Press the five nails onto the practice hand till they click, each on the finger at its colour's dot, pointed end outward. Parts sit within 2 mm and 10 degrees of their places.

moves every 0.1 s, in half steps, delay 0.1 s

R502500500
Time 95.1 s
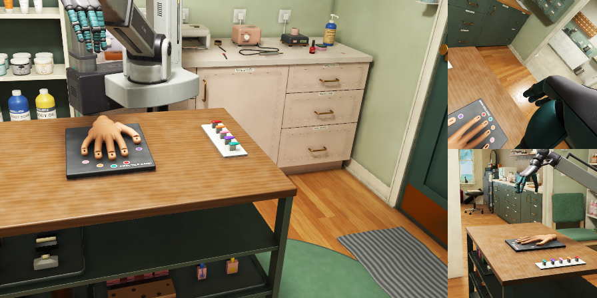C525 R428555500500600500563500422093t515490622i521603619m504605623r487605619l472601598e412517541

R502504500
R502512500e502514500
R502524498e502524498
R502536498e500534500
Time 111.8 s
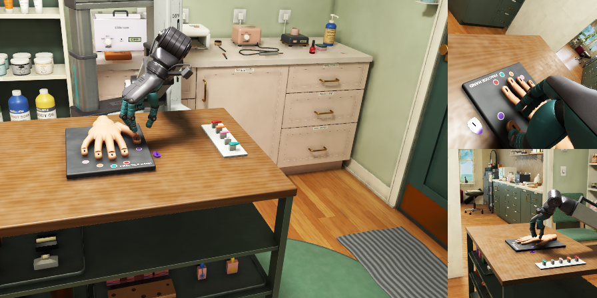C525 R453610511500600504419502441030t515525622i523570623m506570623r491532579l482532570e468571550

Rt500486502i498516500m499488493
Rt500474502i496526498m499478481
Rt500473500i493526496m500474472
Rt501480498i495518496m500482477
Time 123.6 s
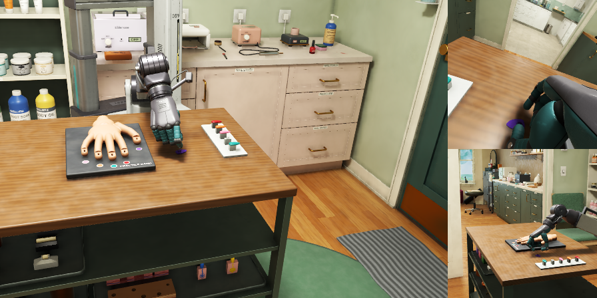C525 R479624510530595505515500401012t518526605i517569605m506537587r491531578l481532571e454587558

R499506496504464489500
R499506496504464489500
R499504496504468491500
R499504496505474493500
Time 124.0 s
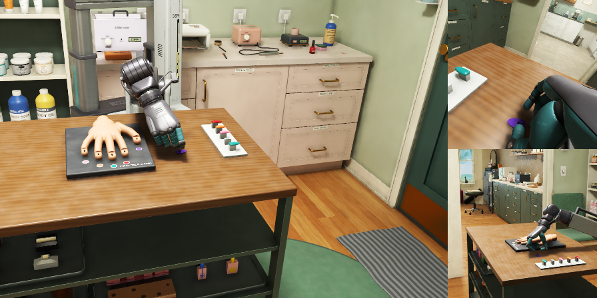C525 R479625510534593515541500409012t518526605i517569605m506537587r491531578l481532571e446589550

R499502496503480493500
R500502498501488496500
R502500500502494498500
R502500500
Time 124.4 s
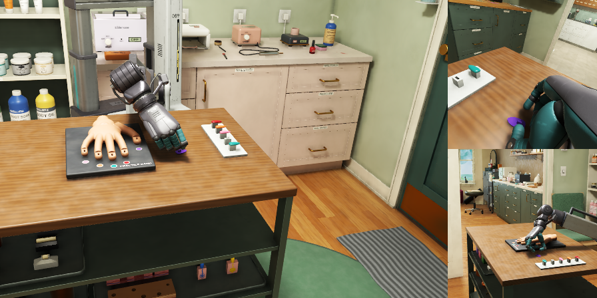C525 R479625510536591522555499416012t518526605i517569605m506537587r491531578l481532571e442590544

hold
hold
R502510500500500502500
R502520502502502502500
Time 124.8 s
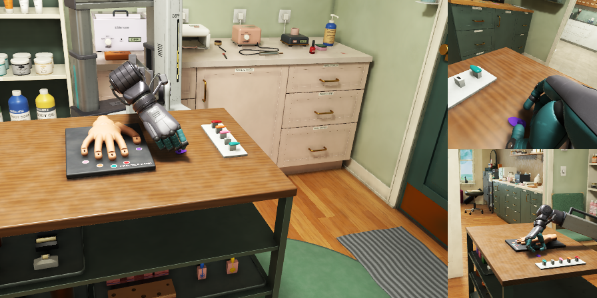C525 R479625510536591523555499417012t518526605i517569605m506537587r491531578l481532571e442590544

R502522502
R502518500
R502514500
R502510500
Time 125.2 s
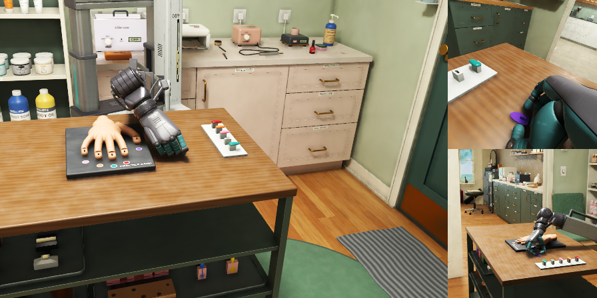C525 R479630511535590524554500416012t518526605i517569605m506537587r491531578l481532571e443594544

R502506498
R500506498
Rt500502499i500499500
R500504500t500505499i500496500
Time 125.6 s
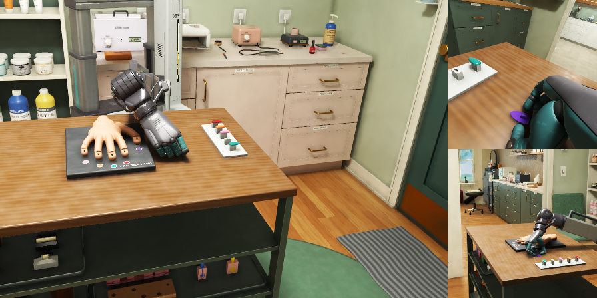C525 R479630510536590523554500416012t518526604i518569605m506537587r491531578l481532571e443594544

hold
Rt500504500i500496500
Ri500496500
Ri500496500
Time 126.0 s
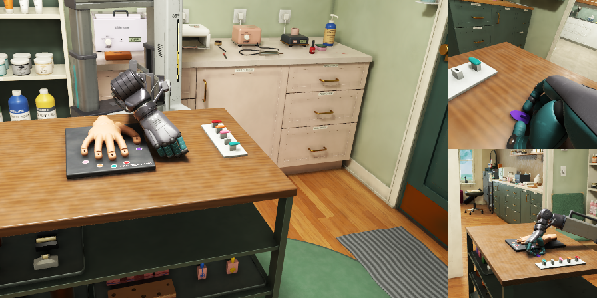C525 R479631510536591523554500416005t518531604i518565604m506537587r491531578l481532571e443594544

Rt499502500i500496500
Rt499503500i500496500
Ri501496499
Rt500500499i500499499m500499500l501500500
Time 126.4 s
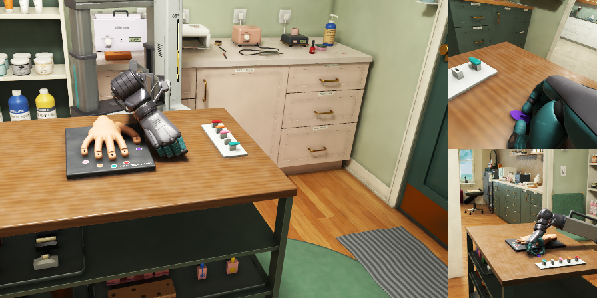C525 R479631511535591523554500416001t518533604i518561604m506537587r491531578l481532571e443594544

Rt500502498i501497498m500498496r500499496l501500497
Rl502499496
Rt500504499i501496499m500498496r500499496
R502498498m500498496r500499496l502499496
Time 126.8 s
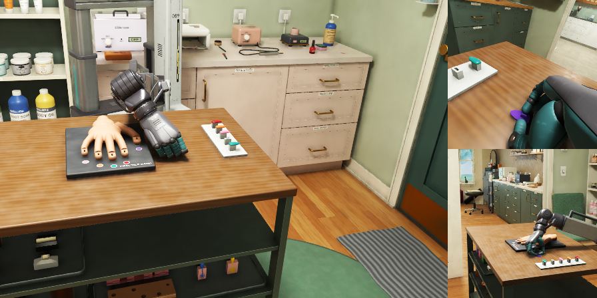C525 R479631511535591523554500416000t518534603i519560603m506535583r492531575l482531567e443594544

R502494498m500498496r500499496l501499496
R502488500m500499496r500499496l501499496
R502484500t499500500i500497498m500499496r500499496l501500498
R500482500m500500498
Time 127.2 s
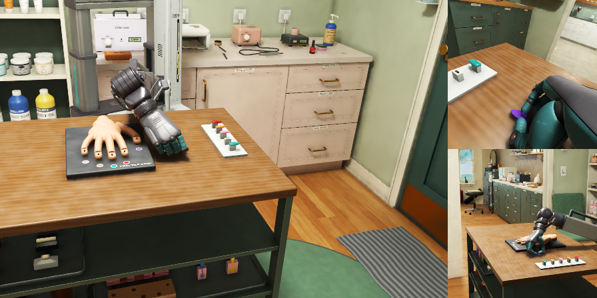C525 R479628510535591523554500416000t518535603i519560605m506533578r492529571l483530562e443592544

R500482500r500500498l500501501
R500480500
R502480498
R502486498
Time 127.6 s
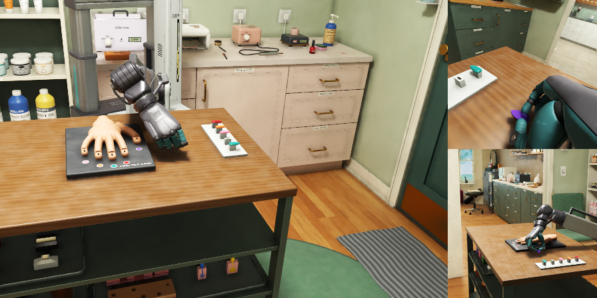C525 R479625511535591523554501416000t518534603i519560604m506533577r492529570l483531562e443590544

Rm500501501r500500499l501500502
hold
hold
hold
R500494498494500509500
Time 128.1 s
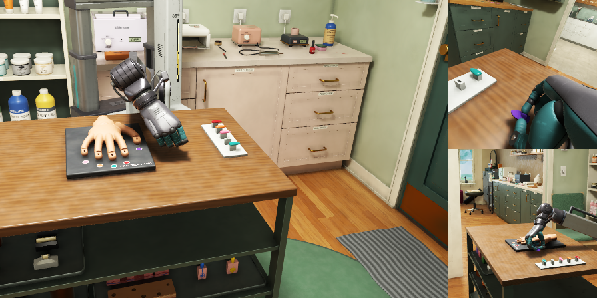C525 R479623510535591523554500416000t518534603i519560604m506534578r492529571l483531563e443588544

R498486498488500521500
R491480498483500528500
R486476492480500532500
R482476489480500532500
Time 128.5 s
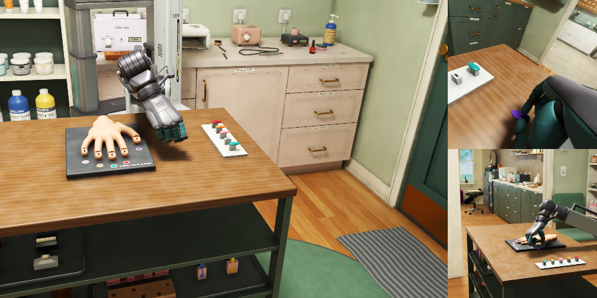C525 R477620510521597514554501416000t518534604i519560604m506534578r492529571l483531563e446583546

R479476488480500532500
R477478488480500532500
R475482488480500534500
R473484487480500534500
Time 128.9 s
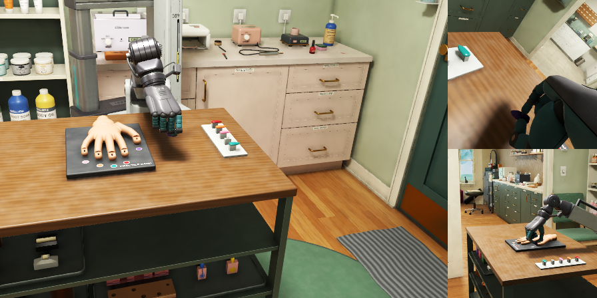C525 R472616507497600499554501416000t518534604i519559604m506534578r492529571l483531563e452576550

R475484484480500534500t501502500i501496498l500501500
R475486484480500534500t500503499i501495497m500500499r500500497
R473486487482502532500m500500498l501500499
R473488487482502532500t500504498m500499497r500500496l501500498
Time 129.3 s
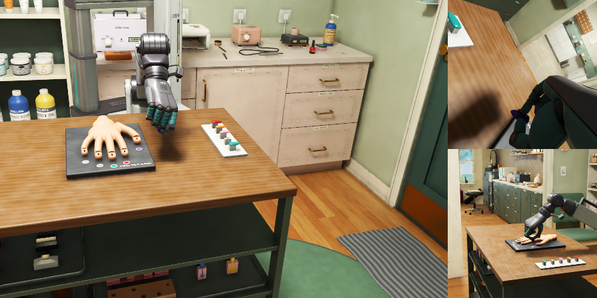C525 R465612503473595485554502416000t518535604i519559604m506534577r492529570l483531562e456574554

R473490485480500534500m500499497
R473492485480500534500t500503498m500499497r499500497
R473494485480500534500r499500497
R472496483480500534500
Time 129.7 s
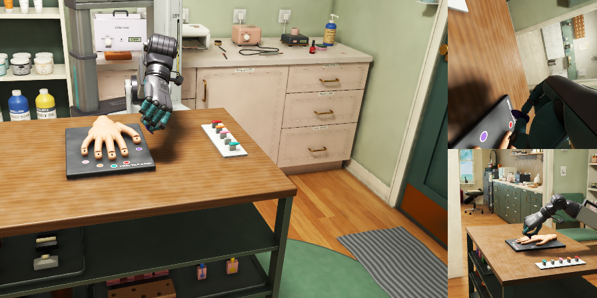C525 R457609500451583472553503415000t518535604i519560604m507533574r492529567l483531560e460576557

R470498483480500534500
R468500484482500532500
R468502484482500532500
R473506485480500534500
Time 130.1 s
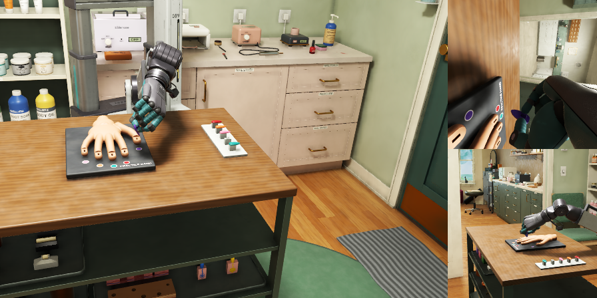C525 R450608496433564462552504415000t518535604i519560604m507532573r492529567l483531559e462582559

R477510488480500534500
R484512491483500530500
R490514492486500525500
R495512495489500518500t499502499l501500500
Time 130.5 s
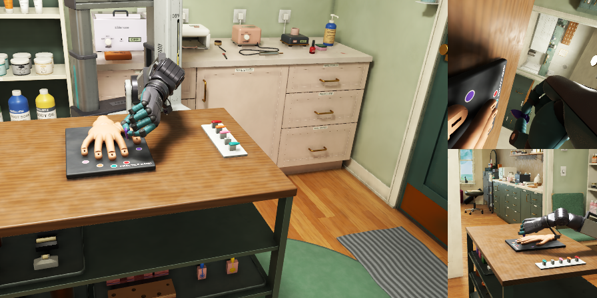C525 R445610493420539454551504414000t518535604i519560604m507532573r492529567l483531559e464594562

R498508498492500512500t499501500i501496498m500501501r500500499l501500502
R498504498497500507500m500501503r500500501l501500503
Ri501495497m500501504r500500502l501500504
hold
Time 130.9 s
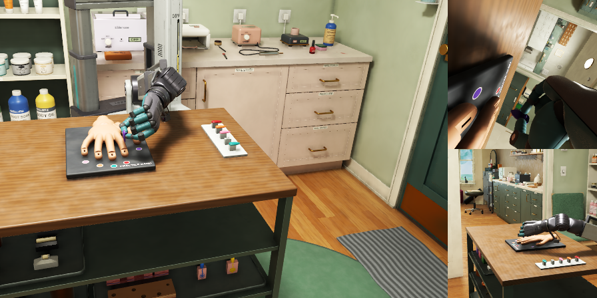C525 R444610493418533453551504414000t518535604i519560604m507533575r492529568l483531560e464597562

hold
R500512498499502504500
R498522498497504507500
R500526498
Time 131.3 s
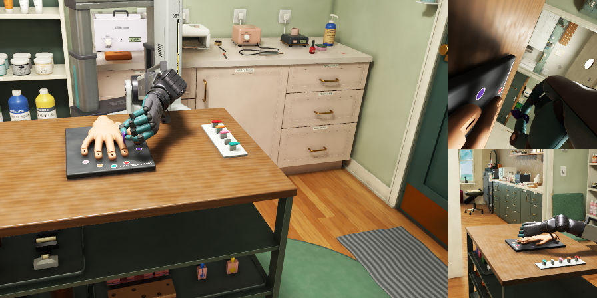C525 R444612492417531454550505413000t518535604i519560604m507533577r492529570l483531562e465598562

R500522498
R500516498500500502500
R500512498m500500501r499500500l500501502
R502510500
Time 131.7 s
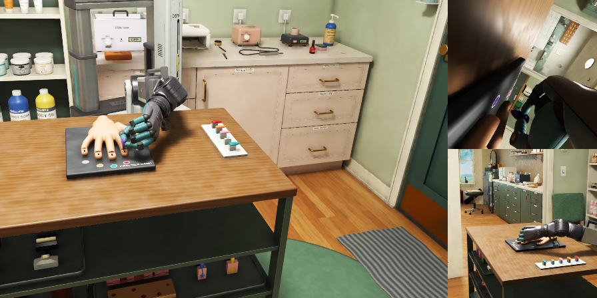C525 R443616492416529454549505413000t518535604i519560604m507533577r492529570l483531562e465604562

R502506500
R500504498
R500502498
hold
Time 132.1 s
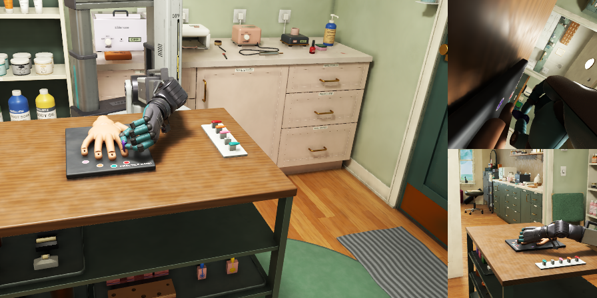C525 R443617492416529454549505413000t518535604i519560604m507533578r491529571l482531563e465604562

hold
R502502500
R502504500i500497499r500500499
Rt500501500i500499500
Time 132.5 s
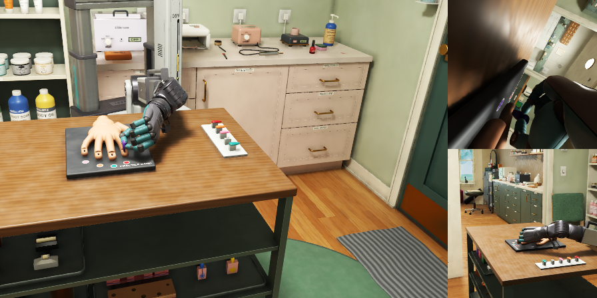C525 R444617492416529454549505413000t518535605i519560604m507533578r491529571l482531563e465604562

Rt500499500i500501500r500500499l500500499
Rr499500500l500500499
Rt500499500i500501500r499500500l500500501
Rt500498500i500502500r500500501
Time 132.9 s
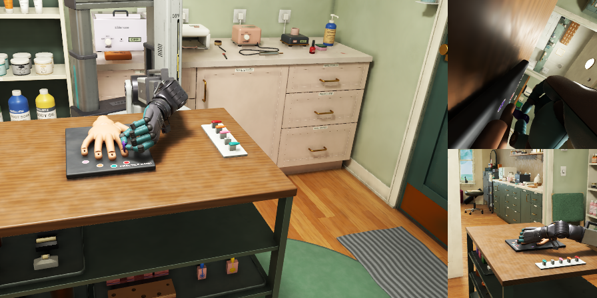C525 R444618492416529454549505413000t518534604i519561604m507533578r491529571l482531562e465605562

Rt500495500i499505501m500501503r501501503l501500504
Rt500492501i499508501l501500504
Rm500501503r500501503l501500504
Rt500497499i499504500m500501503r500501503l500501504
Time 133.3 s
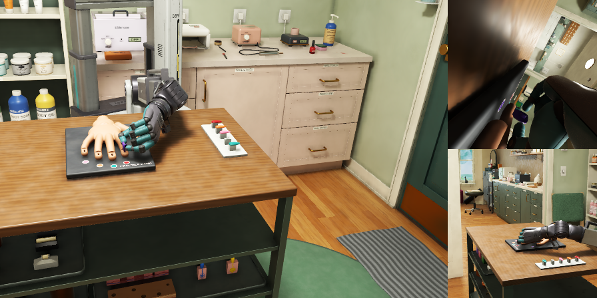C525 R444618492416529454549505413009t518527605i518567605m507534581r492530574l482531566e465605562

Rm500502506r500501503
Rm500501503
Rm500501503l500501502
hold
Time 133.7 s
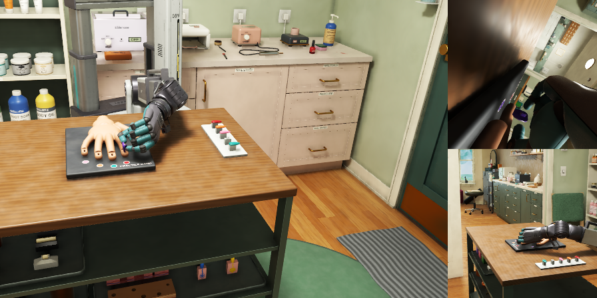C525 R444618492416529454549505413012t518526604i517570605m507536585r492532578l482532569e465605562

hold
R500494500
R500484500
R500474500
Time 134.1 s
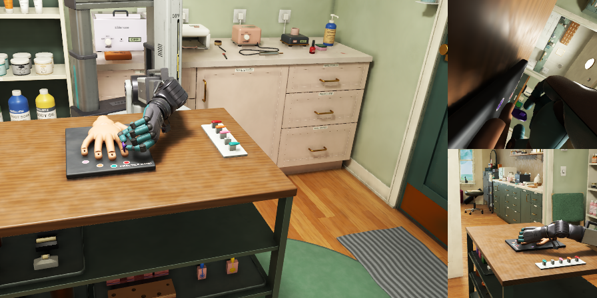C525 R444616492416529454549505413012t518526604i517570605m507536586r492532578l482532570e465603562

R500466498
R500462498
R500466500
R502480500
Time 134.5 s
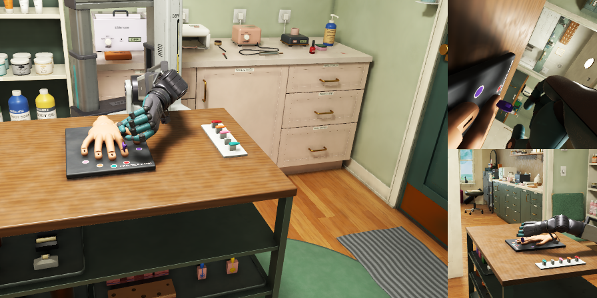C525 R443609492416529454549505413012t518526604i517570605m507536586r492532578l482532570e465598562

hold
hold
hold
hold
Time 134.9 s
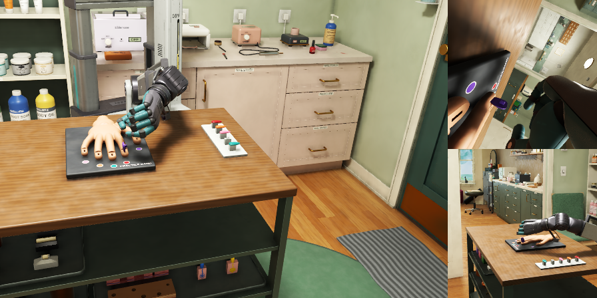C525 R444608492416529454549505413012t518526604i517570605m507536586r492532578l482532570e466596562

hold
hold
hold
hold
hold
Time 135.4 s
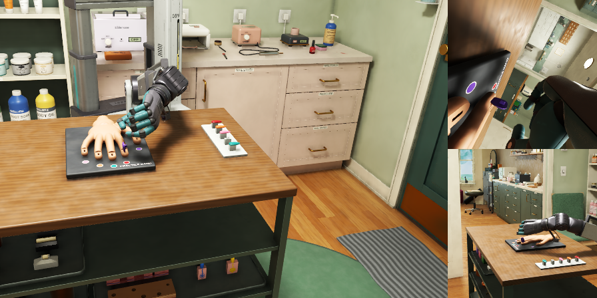C525 R444608492416529454549505413012t518526604i517570605m507536586r492532578l482532570e466596562

hold
hold
hold
Rt500499502i500502503
Rt500492509i498511510
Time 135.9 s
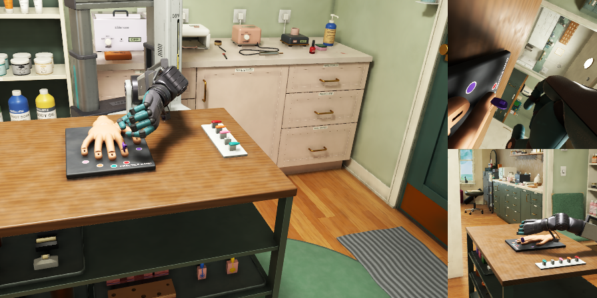C525 R444608492416529454549505413012t518526604i517570605m507536586r492532578l482532570e466596562

Rt500480516i498523514
Rt499472515i499525510
Rt498474508i500519503
Rt498484502i500511499
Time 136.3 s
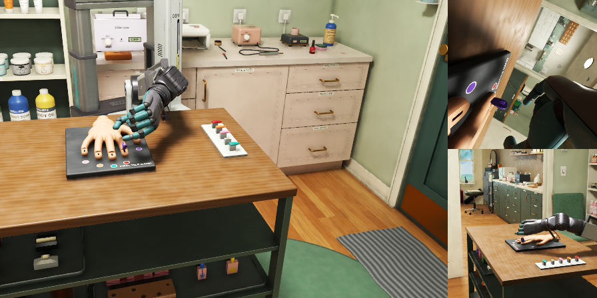C525 R444608492416529454549505413042t518507620i515592620m507536586r492532578l482532570e466596562

Rt499492500
Ri500503499
Rt499501500i501500500
R500498498505502493500t499506500i500496501
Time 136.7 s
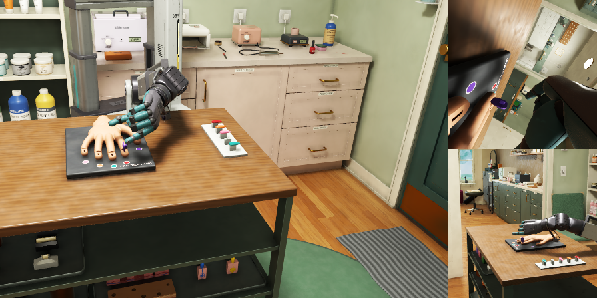C525 R444608492416529454549505413064t516491622i515603619m507536586r492532578l482532570e466596562

R500494498509504484500t500509500i500493502
R499492496516508475500t500510500i500491502
R499490496522510467500t500510500i500494502
R501490494524510463500t500511500i500495501
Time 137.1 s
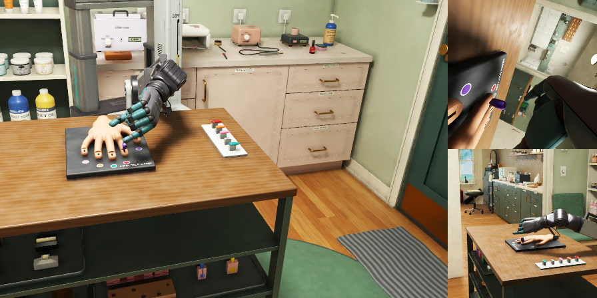C525 R443607492418541459547506412052t515499622i516596621m507536586r492532578l482532570e465591559

R500490492523512461500t500511500i500495501
R499492492525512461500t500508500i500492501
R499494492525512461500t500506500i500493501
R499498492523512461500t500504500i500492501
